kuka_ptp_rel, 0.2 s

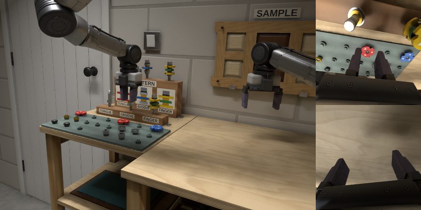R joints -13 8 -32 122 0 -106 32, 250 -98 129, 0 0 -100, 0 -100 0, 94. L joints 10 57 -43 103 49 -73 12, 363 380 107, 0 1 -100, -40 -92 0, 31. Torso joints 774. Base. Camera -631 189 325, 97 7 -24, 8 -100 3

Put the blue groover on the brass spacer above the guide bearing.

R: PTP_REL {A1 0.04, A2 -0.09, A3 -0.06, A4 -0.09, A5 -0.03, A6 0.04, A7 0.03}
L: PTP_REL {A1 -3.04, A2 -1.61, A3 -1.64, A4 4.19, A5 -5.03, A6 -0.46, A7 5.48}
L: GRIP(60.6)
